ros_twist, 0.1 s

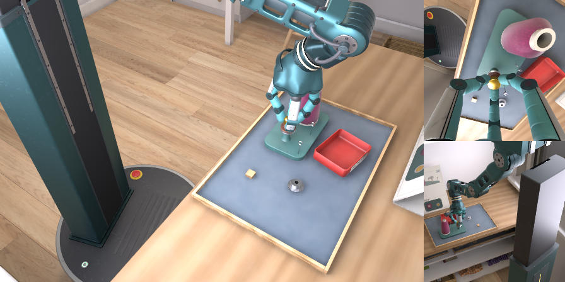R 461 5 846, 0 0 -100, 92 -40 0, 17, tips 0 -18 153, 15 9 152, -14 8 152. Base. Camera 473 -587 1368, -21 67 -72, 96 29 -1

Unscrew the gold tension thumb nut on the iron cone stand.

twist: {linear: {x: 0.000, y: 0.000, z: 0.000}, angular: {x: 0.03, y: -0.02, z: 1.97}}
gripper: {position: 0.002}
thumb: {thumb_x: 0.000, thumb_y: 0.000, thumb_z: 0.000}
index: {index_x: 0.000, index_y: 0.000, index_z: 0.000}
middle: {middle_x: 0.000, middle_y: 0.000, middle_z: 0.000}
cmd_vel: {linear: {x: 0.000, y: 0.000}, angular: {z: 0.00}}
